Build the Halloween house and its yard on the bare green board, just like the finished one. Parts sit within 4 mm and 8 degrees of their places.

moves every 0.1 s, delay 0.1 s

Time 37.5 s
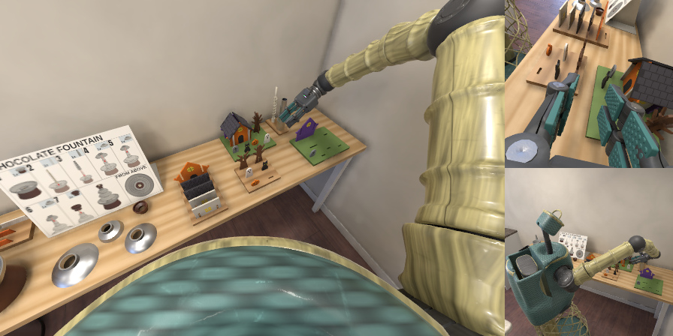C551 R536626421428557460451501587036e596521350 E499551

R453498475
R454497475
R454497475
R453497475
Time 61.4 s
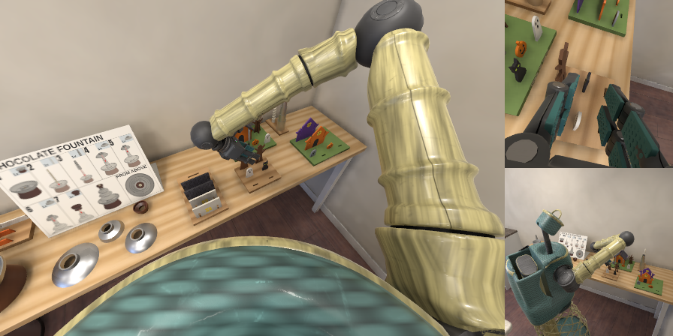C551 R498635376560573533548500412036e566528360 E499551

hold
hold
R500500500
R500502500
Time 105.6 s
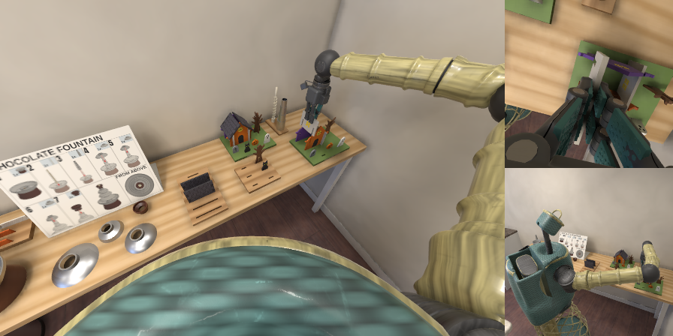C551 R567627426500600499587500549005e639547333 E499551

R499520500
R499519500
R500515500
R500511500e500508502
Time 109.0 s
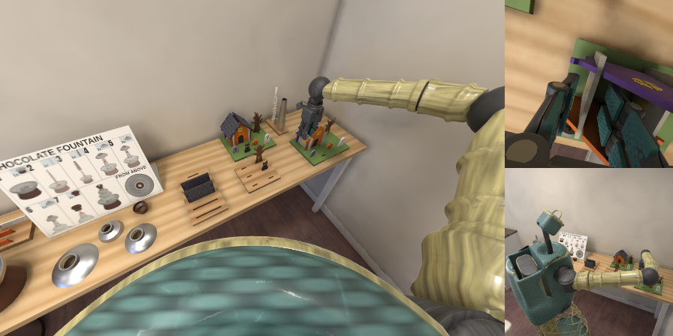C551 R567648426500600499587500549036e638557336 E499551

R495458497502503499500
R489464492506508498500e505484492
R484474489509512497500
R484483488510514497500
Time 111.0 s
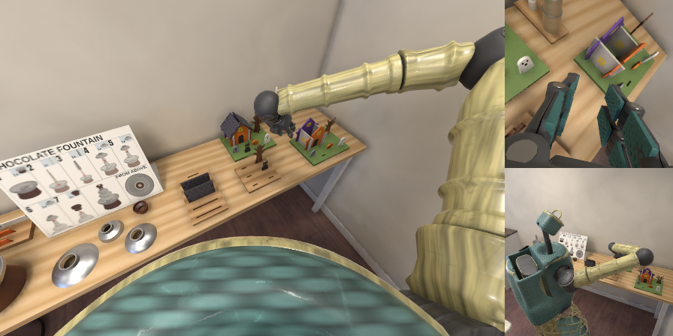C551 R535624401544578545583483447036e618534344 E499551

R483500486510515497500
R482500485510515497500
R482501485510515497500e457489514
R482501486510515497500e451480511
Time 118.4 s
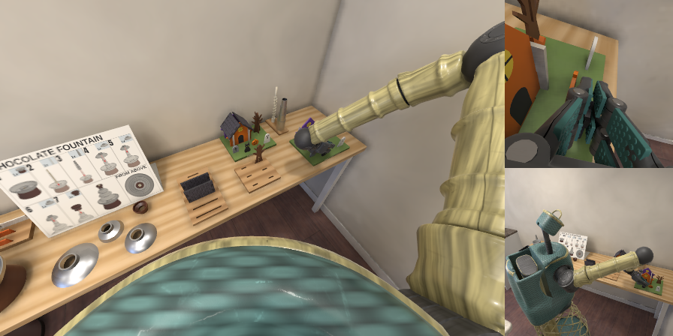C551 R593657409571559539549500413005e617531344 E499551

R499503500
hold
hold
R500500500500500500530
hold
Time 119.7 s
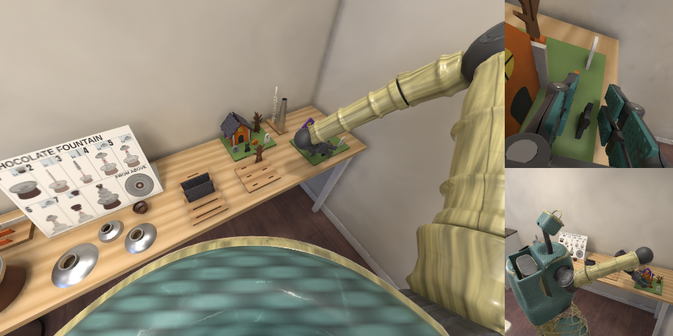C551 R593656409571558539549499413036e618530343 E499551

R482456498
R470458496
R460465495500500499500
R453474495
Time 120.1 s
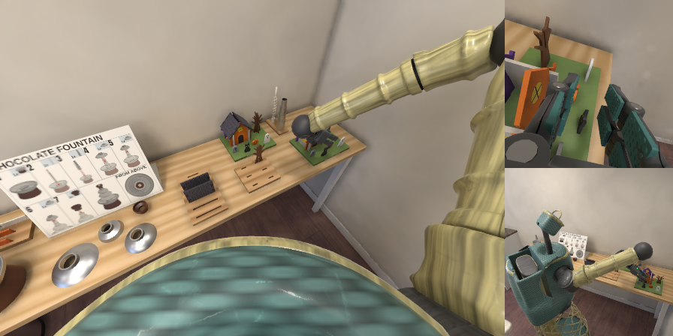C551 R586638408571559540549500413036e616519339 E499551

R450482494501500499500
R448487494
R446491494500500499500
R446492494
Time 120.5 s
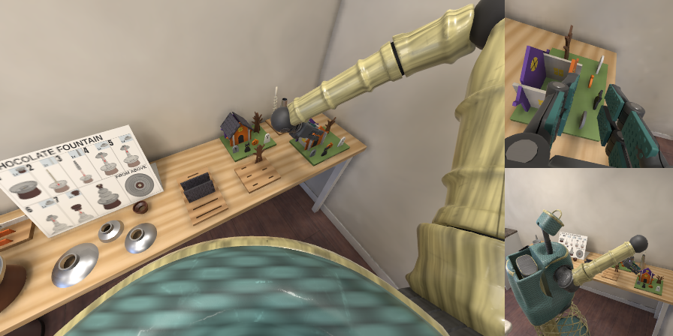C551 R564629406571557541549500413036e603514344 E499551

R446493493
R446493493500500499500
R447494493
R446494494
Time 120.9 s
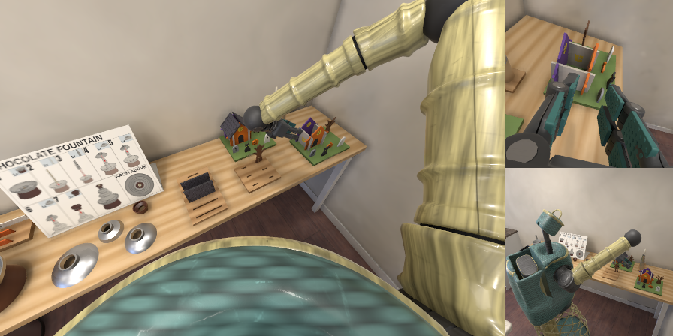C551 R541626403572557540549499413036e585514350 E499551

R448497494501500500500
R452500494
R463506495
R478511498
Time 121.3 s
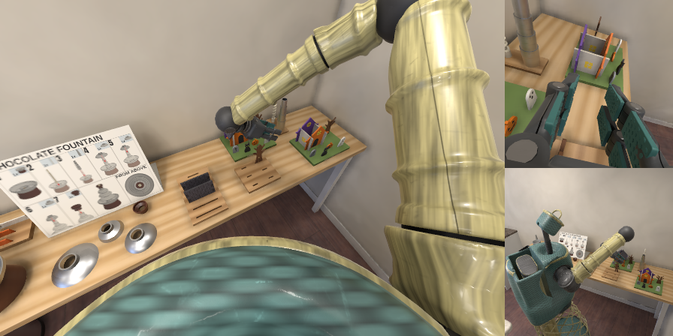C551 R518625400572556541549500413036e566515354 E499551

R491511499500500500500
hold
hold
hold
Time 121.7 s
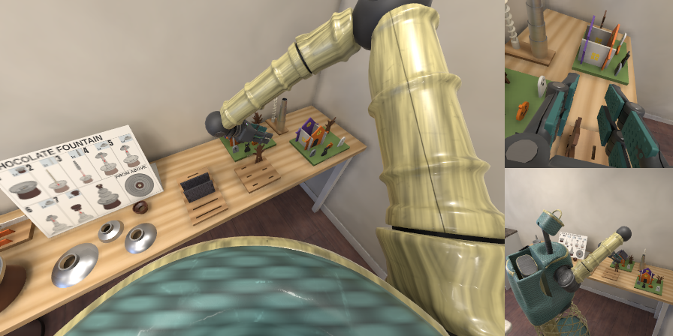C551 R512628400572556541549500413036e560518356 E499551

hold
R500508501
R500515501
R500520500
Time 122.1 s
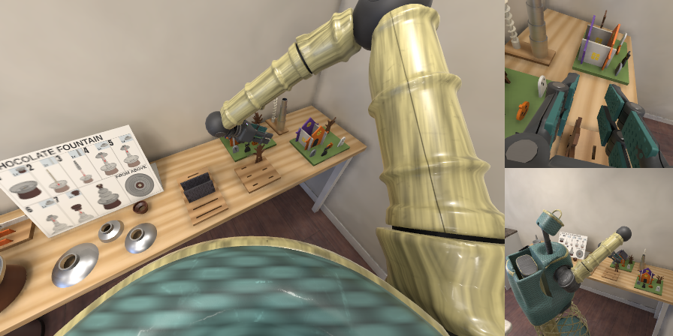C551 R512630400572556541549500413036e560519356 E499551

R500521500
R500518499
R500513499
R499506500
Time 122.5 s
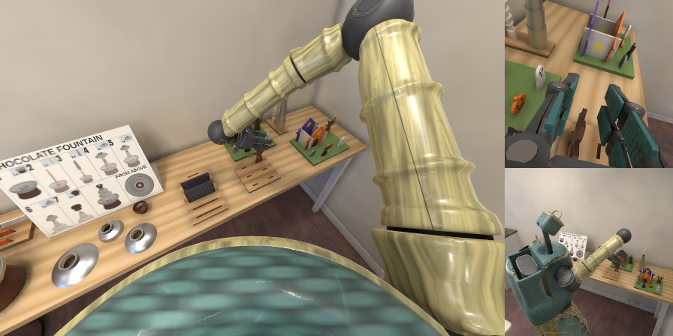C551 R513638400572556541549500413036e558525359 E499551

hold
hold
hold
R500500500500500500464
hold
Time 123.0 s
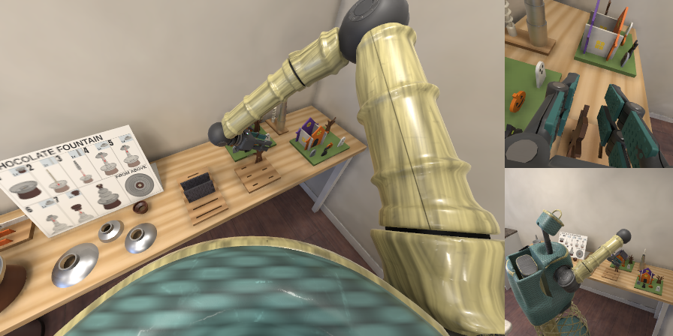C551 R512640400572556541549500413036e558526359 E499551

hold
hold
hold
hold
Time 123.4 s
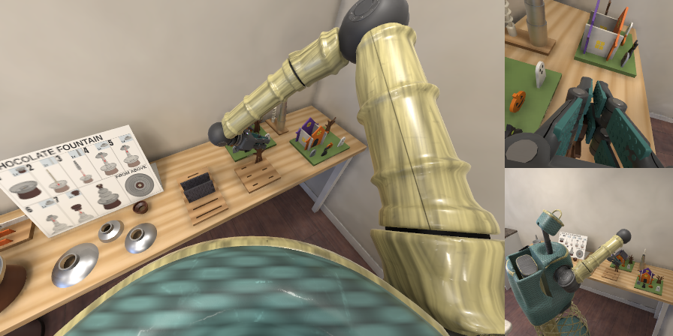C551 R512640400572556541549500413005e558526359 E499551

R500495499
R500485499
R504474502500498500500e513484493
R512464507500495500500
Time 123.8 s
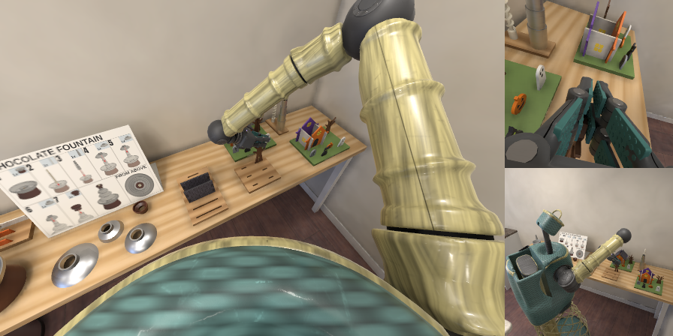C551 R513636400572556541550500413005e558524358 E499551

R521463512500490500500
R528466517500485500500
R533473520500482500500
R536478522500482500500
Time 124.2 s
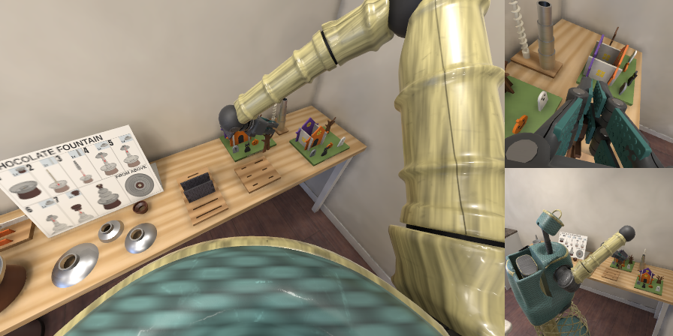C551 R522621406564556553564500423005e572512352 E499551

R537482523500481500500
R537484522500481500500
R537485522500481500500
R537486523500481500500
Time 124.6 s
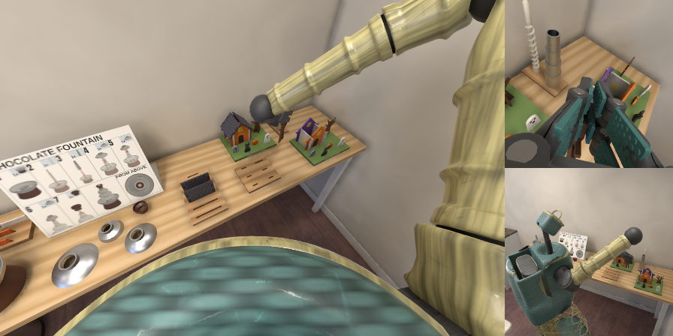C551 R538613416547556568583499444005e594505341 E499551

R538486523501481500500
R538486523501481500500
R538486522500481501500
R538486522500481501500e550505464
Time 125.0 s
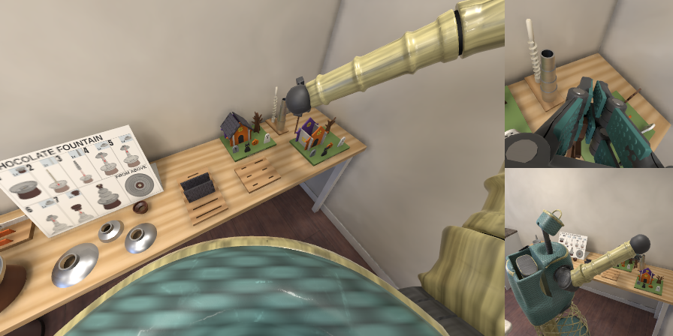C551 R555607426526556579595499470005e618504328 E499551

R538486523500481500500
R538486523500481500500
R538486523500481500500
R538486523500481500500
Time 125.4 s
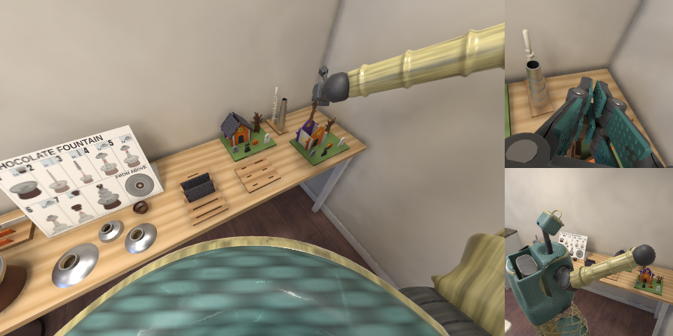C551 R571602435502556583600499498005e637506313 E499551

R538488523500481501500e513495479
R538490523500481501500e500487488
R539495523500481500500e490486498
R538503523500481500500e486491509
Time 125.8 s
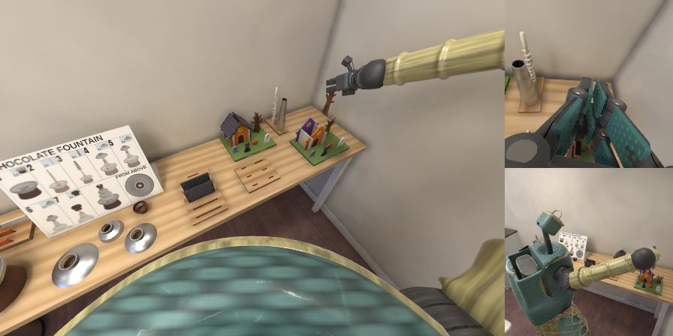C551 R588598446478556580596500526005e643505305 E499551

R532515520501484500500e492506515
R522531513500488499500e504523517
R512534507500493500500
R505527502
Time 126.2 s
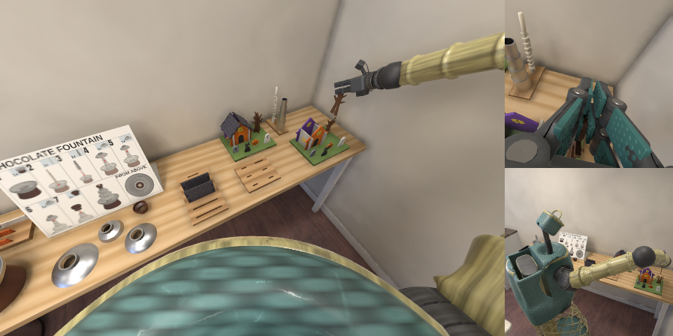C551 R601606453462557573588500547005e640506310 E499551

R500515499500499500500
R498505498
hold
hold
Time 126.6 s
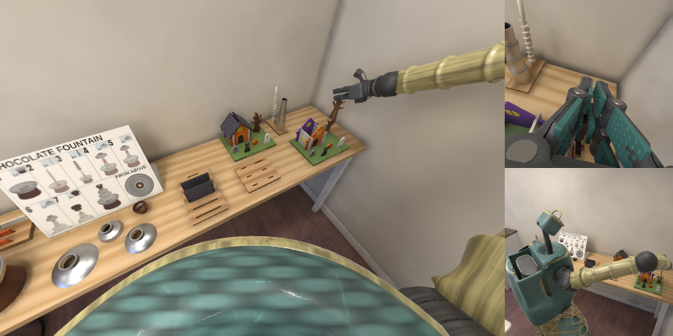C551 R601612453460557572587500548005e643513312 E499551

hold
R499505500
R498511499
R498517499
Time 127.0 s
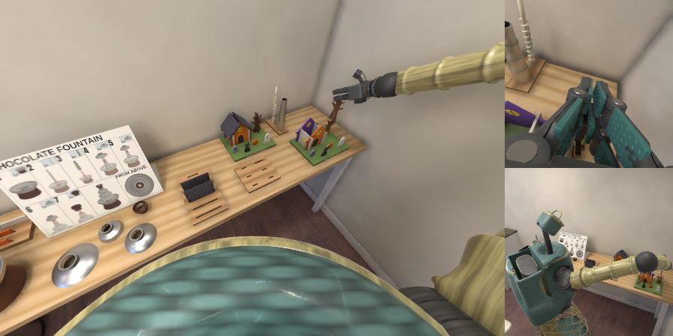C551 R601614453460557572588500548005e643514313 E499551

R499520500
R500520500
R500518499
R499513499
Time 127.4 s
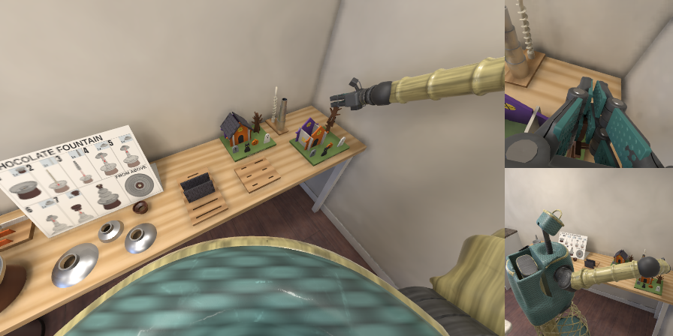C551 R601622453460557572588500548005e646521314 E499551

R499508500
R500507500
R499507500
R499507499
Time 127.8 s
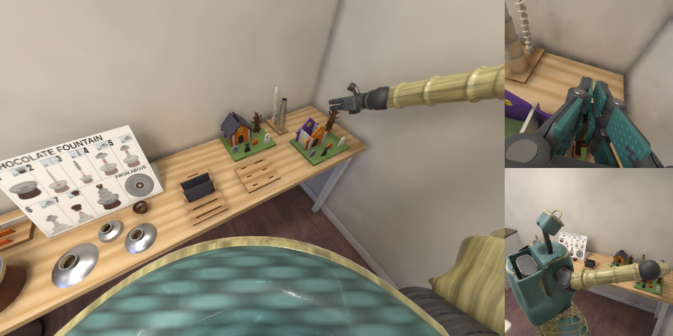C551 R601627453460557572588500548005e648525315 E499551

R499507499
hold
hold
R500499500
